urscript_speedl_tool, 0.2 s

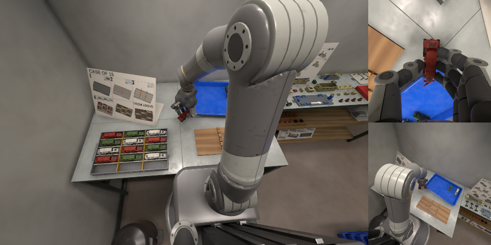R 10 654 490, -3 100 5, -66 -6 75, 21, tips 0 -23 175, 30 22 178, 0 22 178, -30 21 178. Base. Head -5 57. Camera 770, 0 84 54, 100 0 0

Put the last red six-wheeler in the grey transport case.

speedl(in_tool([0.260, 0.042, 0.006, -0.04, -0.05, 0.54]), a=5)
rq_move(244)
set_thumb([0.000, 0.000, 0.000])
set_index([0.000, 0.000, 0.000])
set_middle([0.000, 0.000, 0.000])
set_ring([0.000, 0.000, 0.000])
set_base([0.000, 0.000, 0.00])
set_head([0.00, 0.00])
